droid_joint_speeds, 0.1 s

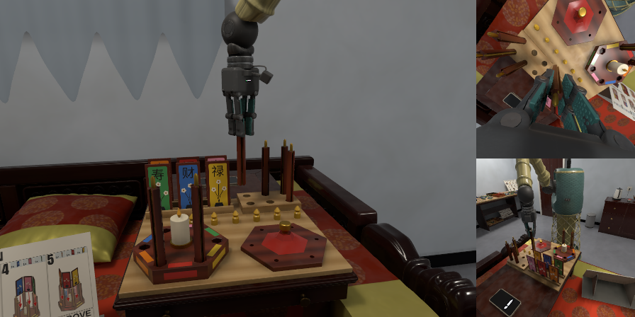R joints 138 11 11 95 -22 -46 9, 801 -225 481, 0 0 -100, -14 99 0, 19. Torso joints 667. Base. Camera 166 191 599, 82 -52 -25, -54 -84 -1

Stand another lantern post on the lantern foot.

[-0.10, -0.15, 0.31, -0.02, -0.12, -0.05, -0.03, 0.91, 0.000, 0.000, 0.000, 0.00]
